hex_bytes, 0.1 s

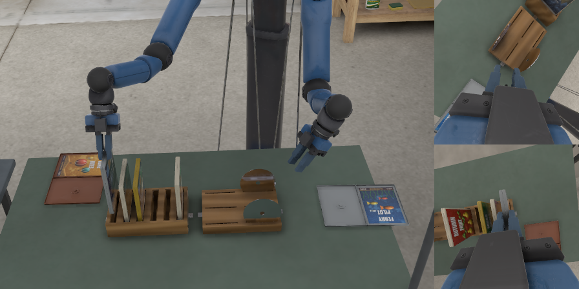R -356 1026 1236, 1 87 -49, -100 -1 -3, 13. L 221 1098 1263, -51 84 -16, -46 -12 88, 28. Base. Camera 1303, -1 63 78, 100 2 0

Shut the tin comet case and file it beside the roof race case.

7DB80184980A7F17F6FD5800800800800800800B3B800800800
